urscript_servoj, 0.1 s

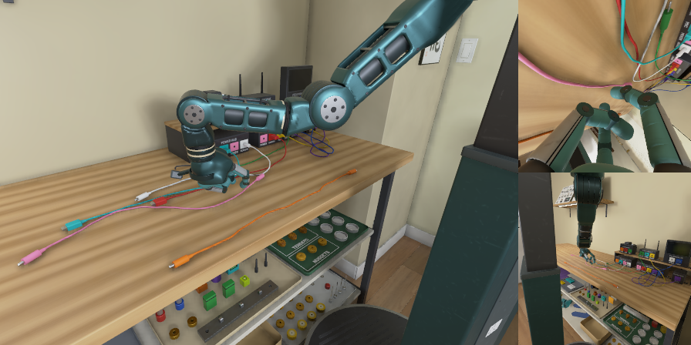R joints -72 39 58 -4 -100 133, 291 383 35, 33 -62 -71, 33 -63 71, 28, tips 0 29 105, 17 10 153, -16 9 153. Torso joints 699. Base. Camera -311 623 370, 81 -41 -42, -45 -89 1
servoj([-1.2540, 0.6856, 1.0075, -0.0639, -1.7503, 2.3257])
rq_move(206)
set_thumb([0.000, 0.029, 0.105])
set_index([0.017, 0.010, 0.153])
set_middle([-0.016, 0.009, 0.153])
set_torso([0.699])
set_base([0.000, 0.000, 0.0000])

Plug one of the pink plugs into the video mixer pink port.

servoj([-1.2541, 0.6854, 1.0112, -0.0639, -1.7538, 2.3254])
rq_move(205)
set_thumb([0.000, 0.029, 0.106])
set_base([0.000, 0.000, 0.0001])
